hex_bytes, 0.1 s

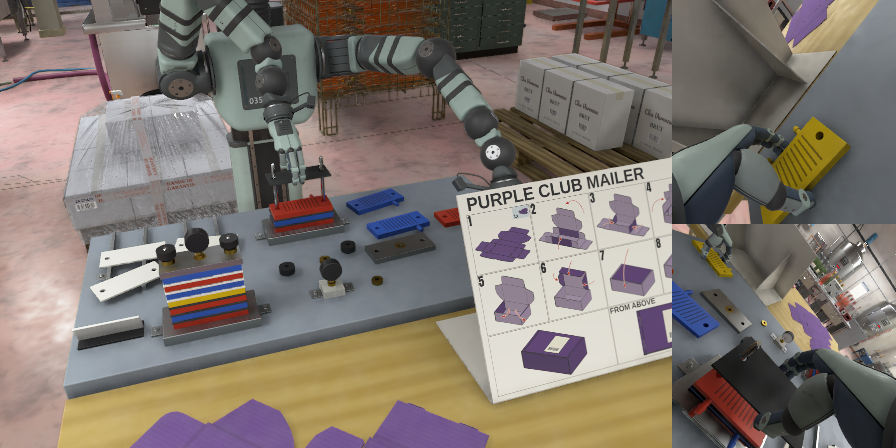R -112 505 1118, 1 100 0, 27 -1 -96, 56, tips 12 5 104, 21 73 105, 5 74 105, -8 36 48. L 320 633 970, 0 100 0, -24 0 97, 60, tips 12 -3 105, 20 -76 106, 5 -75 106, -8 -34 55. Base. Camera 648, -2 49 87, 100 4 0

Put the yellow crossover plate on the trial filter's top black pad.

7FD8008AD7F47FD7FF7B780080080080080080080080080080080080080080080080080080059B8007F480080080F800800810800800800800800800800
